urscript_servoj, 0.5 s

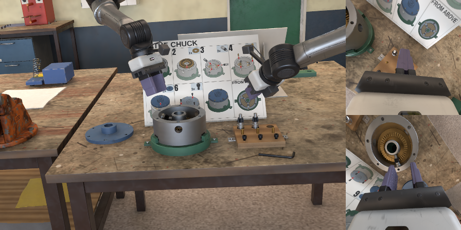R joints 56 52 -85 111 -110 56 -26, 448 -187 172, 9 37 -92, 99 -13 4, 33. L joints 60 40 -109 113 -80 35 -68, 287 51 137, -37 -65 -66, -87 50 0, 0. Torso joints 518. Base. Camera 1381 438 499, -80 -49 -34, -50 86 -7
servoj([0.9815, 0.9128, -1.4795, 1.9311, -1.9168, 0.9736, -0.4464]) # right
rq_move(165) # right
servoj([1.0556, 0.6971, -1.9016, 1.9701, -1.3887, 0.6051, -1.1944]) # left
rq_move(255) # left
set_torso([0.518])
set_base([0.000, 0.000, 0.0000])

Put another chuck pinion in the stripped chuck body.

servoj([0.9758, 0.9153, -1.4786, 1.9322, -1.9161, 0.9626, -0.4496]) # right
rq_move(131) # right
servoj([1.0542, 0.7092, -1.9345, 2.0006, -1.4800, 0.5464, -1.0859]) # left
rq_move(157) # left
set_base([0.000, 0.000, 0.0002])
